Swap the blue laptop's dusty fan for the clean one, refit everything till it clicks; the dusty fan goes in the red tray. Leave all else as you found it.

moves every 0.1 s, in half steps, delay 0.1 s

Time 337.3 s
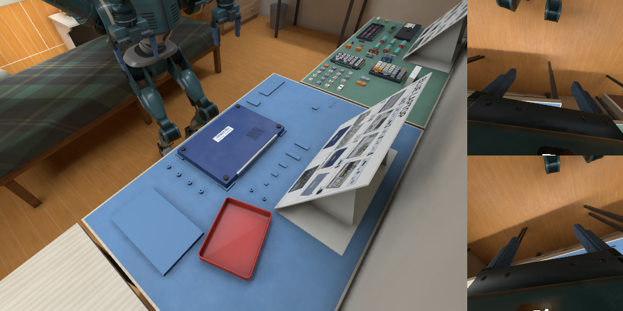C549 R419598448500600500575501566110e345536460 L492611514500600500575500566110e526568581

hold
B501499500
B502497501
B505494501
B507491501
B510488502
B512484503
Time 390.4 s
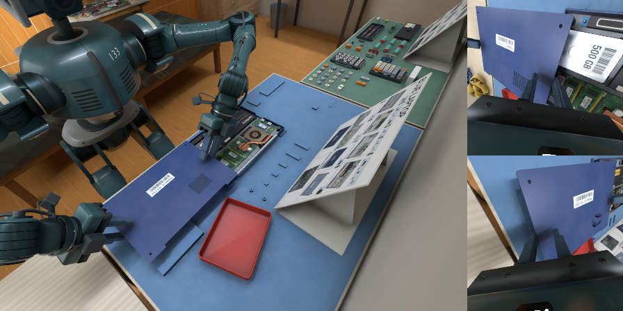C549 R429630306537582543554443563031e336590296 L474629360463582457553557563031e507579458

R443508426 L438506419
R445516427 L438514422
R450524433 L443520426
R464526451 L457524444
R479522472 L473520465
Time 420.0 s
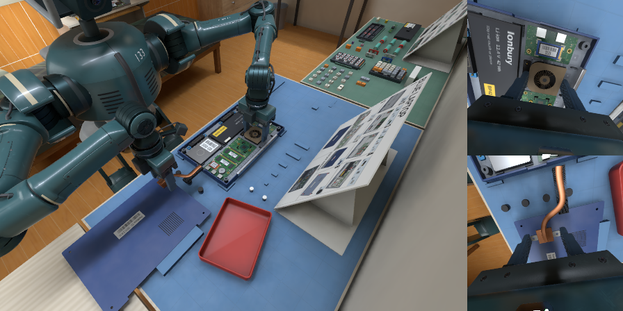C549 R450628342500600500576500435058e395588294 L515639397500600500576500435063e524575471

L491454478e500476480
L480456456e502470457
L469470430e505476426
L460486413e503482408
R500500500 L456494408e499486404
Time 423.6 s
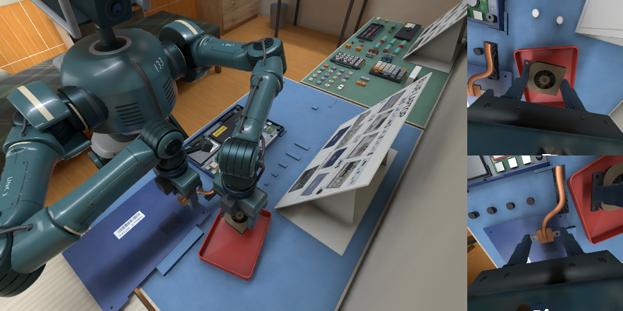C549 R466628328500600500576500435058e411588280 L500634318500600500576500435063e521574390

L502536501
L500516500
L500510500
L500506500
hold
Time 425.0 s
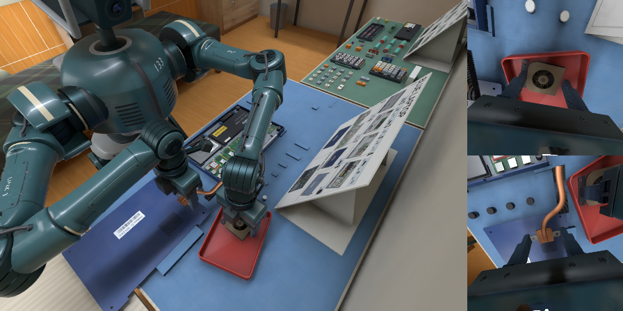C549 R466628328500600500576500435058e411588280 L501642318500600501576501435074e521577390

L500484500
L500452500e498468506
L509436512498498499500
L521448533498496499500
L538472556500494500500
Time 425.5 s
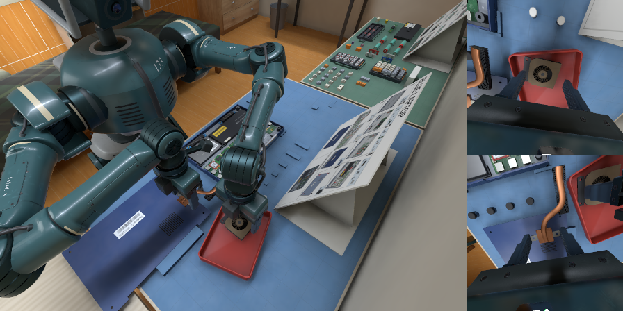C549 R466628328500600500576500435058e411588280 L502632320500600500577500436074e523571393

L553486576502492501500
L559494588502490501500e551488590
L561496590500490500500e544488592
L561496590500490500500e537490592
L561498590502490501500
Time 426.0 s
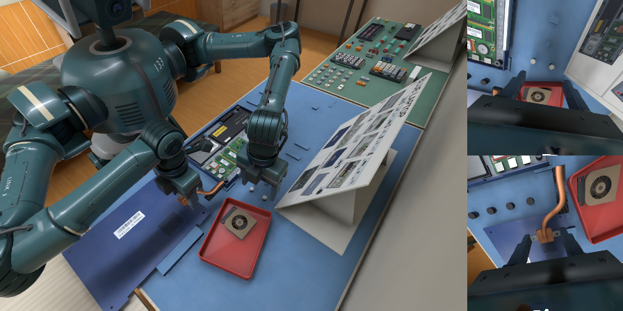C549 R466628328500600500576500435058e411589280 L516629341500600499581499442074e535568416

L561498590502490501500
L561500590501490498500
L561498590501490498500e511502596
L559498591502490501500e505504594
L559500591502488501500e501510593
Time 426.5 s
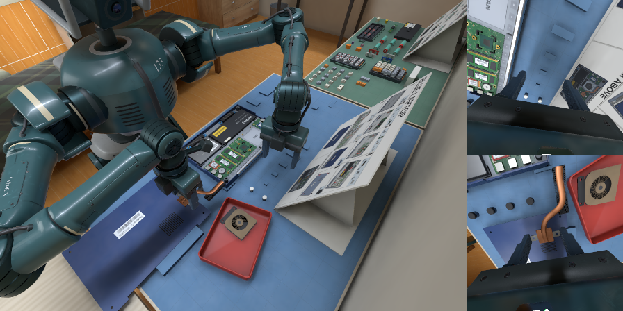C549 R466628328500600500576500435058e411589280 L531629362500600499586499449074e540569437

L561500590501488498500e496514589
L561500590501490498500e490510584
L562500591503490500500
L561500590502490501500
L559500591500490500500
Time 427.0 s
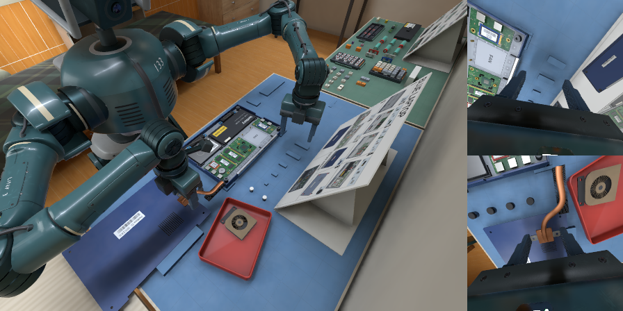C549 R466628328500600500576500435058e411588280 L549629388500600500591500459074e537573465

L559500591501490498500
L561500590501490498500
L561500590501490498500
L561500590502490501500e476508547
L561500590502490501500
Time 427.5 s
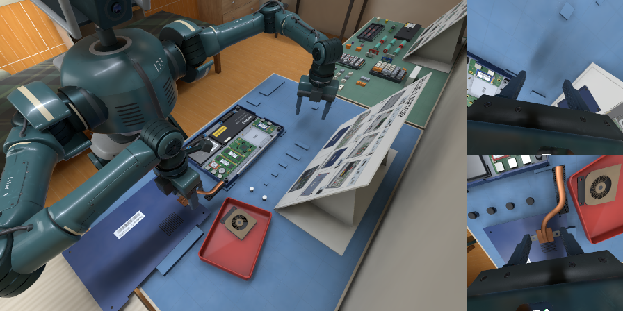C549 R466628328500600500576500435058e411588280 L565629412500600500594500467074e531578481

L561500590501490498500
L559502591501490498500
L559500591501490498500
L561498590501490498500
L559500591502490501500
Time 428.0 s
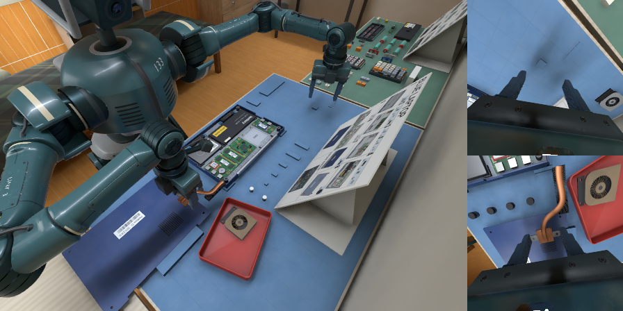C549 R466628328500600500576500435058e411588280 L581629436500600500597500476074e526581488

L559500591502490501500
L561500590501488498500
L561500590501488498500
L559500588501490498500e515490479
L553500576501492498500e517486473
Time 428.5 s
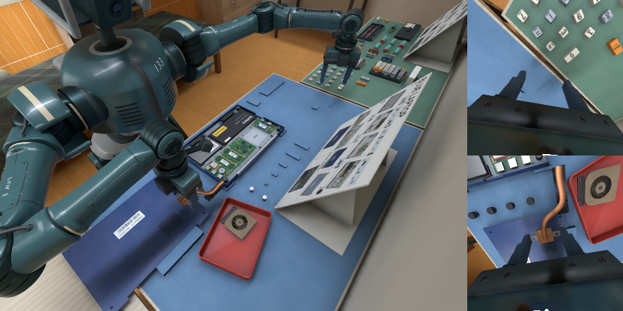C549 R466628328500600500576500435058e411588280 L597629460499600500599501486074e528581486

L542500558501494498500
L527500535501496498500
hold
hold
hold
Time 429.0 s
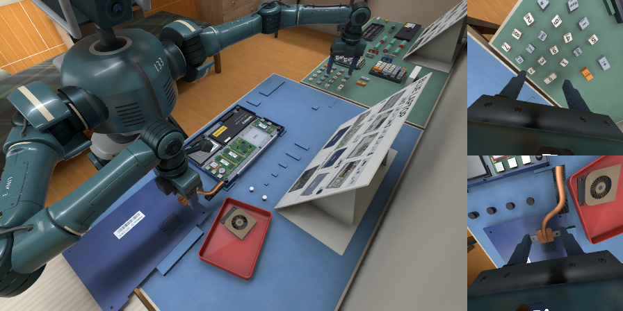C549 R466628328500600500576500435058e411588280 L605629470500600500599500490074e530580481

L500500500
B499500499
B498503492
B495510480
B492517465
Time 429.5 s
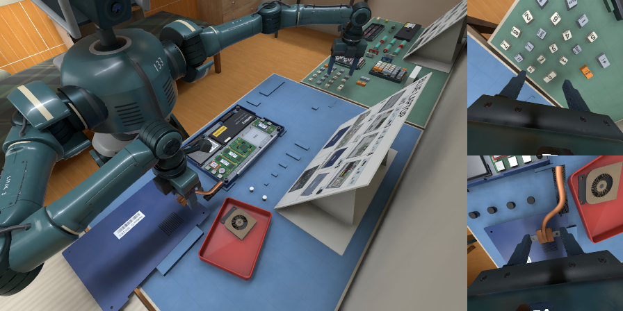C549 R464628328500600500574500433058e408588282 L607629467500600500599500487074e533580480

B489523451
B486528440
B485532432
B484535427
B484536425
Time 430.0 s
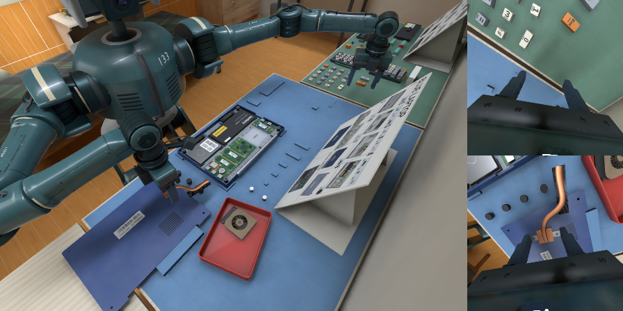C549 R451628336500600500558500418058e386588303 L621629440500600500594500465074e551580469

B484535427
B485532431
B487528439
B489524449
B492518462
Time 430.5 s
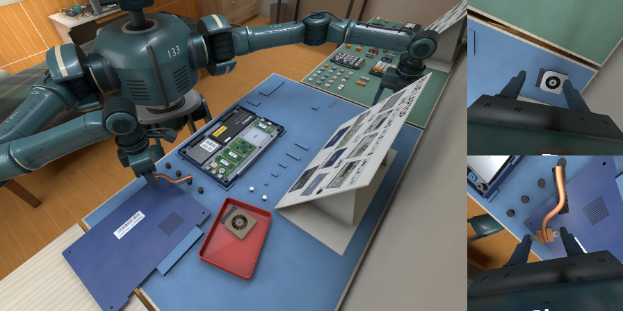C549 R439628347500600500537500407058e368588330 L629629407500600500583500444074e568580452

B495511476
hold
hold
hold
hold
